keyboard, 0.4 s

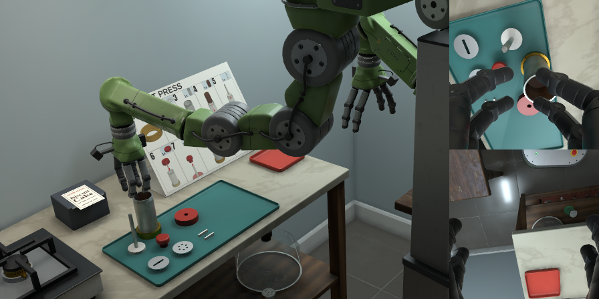R 315 727 1559, 0 100 0, -79 0 -62, 126, tips 18 -74 147, 18 74 147, -18 74 147, -18 -74 147. L -308 780 1382, 0 100 0, -50 0 87, 22, tips 19 19 146, 18 -19 146, -18 -19 146, -18 19 146. Base. Camera 947, -5 45 89, 99 10 0

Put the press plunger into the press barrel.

L> a6 f4 s16 q31 x2 thumb 0 -2 0 index 0 3 -1 middle 0 3 -1 ring 0 -4 -1
